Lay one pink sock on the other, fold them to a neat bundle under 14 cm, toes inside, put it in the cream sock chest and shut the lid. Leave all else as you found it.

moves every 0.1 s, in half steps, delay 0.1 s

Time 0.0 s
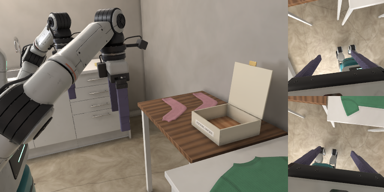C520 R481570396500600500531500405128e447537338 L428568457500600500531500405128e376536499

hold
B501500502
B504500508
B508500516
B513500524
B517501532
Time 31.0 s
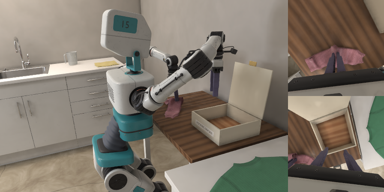C520 R584597513500600500489500401067e548545449 L548634595512599500497500400007e496557655

L482416542503474482500e429480518
L479420552504474482500e427488520
L474426559504474484500e427496520
L472430564504474484500e428504520
L471436566504474484500e434510518
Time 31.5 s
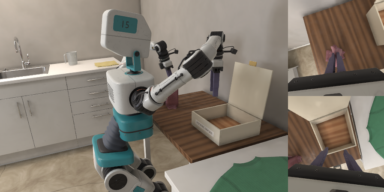C520 R584597513500600500489500401067e548545449 L543610608529596507522500402007e475552661

L473446560505478487500e446512514
L481460546505484491500e463508508
L490476528504490495500
L495490513
hold
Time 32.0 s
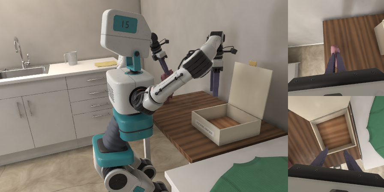C520 R584597513500600500489500401067e548545449 L537597622537591515539499408007e462555665

hold
L501500498500498500500
hold
hold
hold
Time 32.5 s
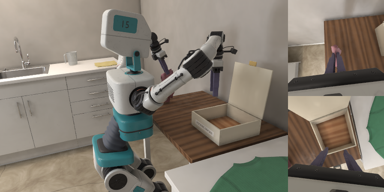C520 R584597513500600500489500401067e548545449 L537597622537591516540500408007e462555665

hold
hold
hold
hold
hold
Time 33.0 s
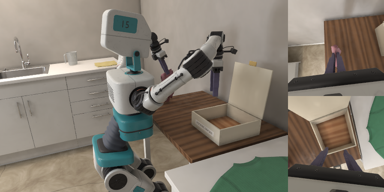C520 R584597513500600500489500401067e548545449 L537597622537591516540500408007e462555665

L509520482499504502500
L518542462499506504500
L524556447500508506500
L528562438497510507500
L529566434496514511500e565482475
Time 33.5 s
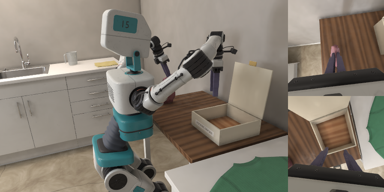C520 R584597513500600500489500401067e548545449 L540605615535593514536501407007e469553663

L529568434497520514500e571484471
L529568434496522516500
L528568436495524519500
L528568436495526519500
L528568436495526519500
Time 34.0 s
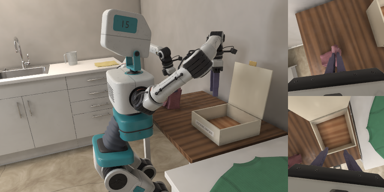C520 R584597513500600500489500401067e548545449 L548624597523597506519502402007e490551654

L528564438496526518500e577524458
L526560441496524516500e572526456
L524552447497520514500e564526455
L520544452498516512500
L517534459499512508500
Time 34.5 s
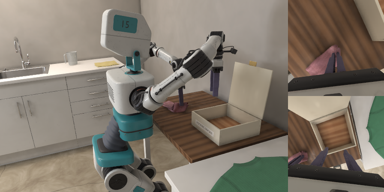C520 R584597513500600500489500401067e548545449 L555641580506600500496500400007e512558642

L514526467500510506527
L510516480500506504500
hold
hold
hold
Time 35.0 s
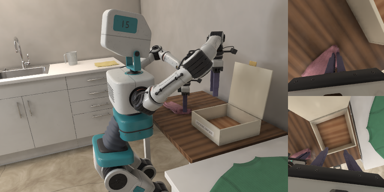C520 R584597513500600500489500401067e548545449 L558647573499600500488500401007e520562635

hold
L500494500500500500506
L500472500
R498502506 L498450506500500500506
R488508526500494500500 L488442527500496500500
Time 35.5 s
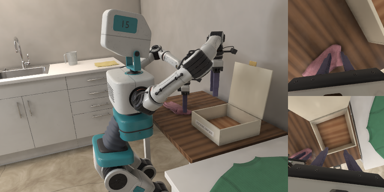C520 R584597514500600500489500401067e548545449 L558643573500600500488500401046e518560636

R477514549500488500500 L477446556500490500500
R470520570500486500500e511482545 L467458577500486500500e437480560
R466522581500484500500e511480555 L461470588500484500504e429488565
R462524584500482500500e514486561 L458476591500484500500e425500564
R462524584500482500500e513490562 L459478592502484501500e424508561
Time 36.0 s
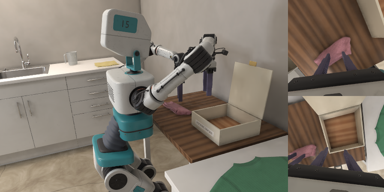C520 R578601528500600500499500400067e551541458 L551631589501600500498500400050e505556648

R462524584502482501500e512492566 L461476594501484503500e422512554
R462524584502482501500e511494568 L461476594501482503504e420514549
R464524585502482501500e509496572 L459478592502482501500e422520543
R465524583502482501500e507500573 L459478592502484501500e422524537
R463524582502482501500e504504574 L459476593501484503500e424526532
